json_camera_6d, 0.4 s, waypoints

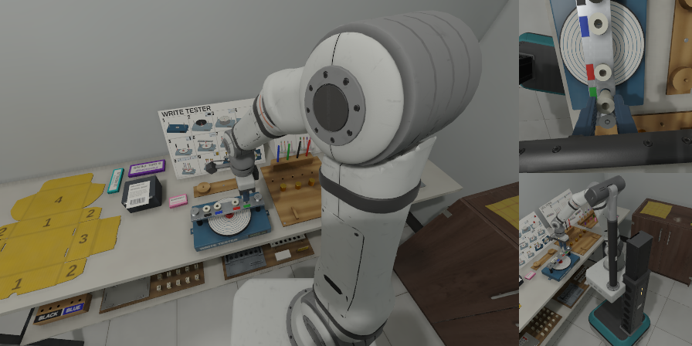R -49 71 668, 0 68 74, -27 -71 65, 22. Base. Camera 1544, 0 -68 -74
{"arm": {"position": [-0.049, 0.071, 0.668], "rotation": [-0.963, 0.201, -0.182, -0.271, -0.707, 0.653], "gripper": 0.022}, "base": [0.000, 0.000, 0.000]}

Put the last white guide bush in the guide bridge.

{"arm": {"position": [-0.048, 0.090, 0.688], "rotation": [-0.963, 0.197, -0.186, -0.271, -0.709, 0.651], "gripper": 0.016}, "base": [0.000, 0.000, 0.000]}
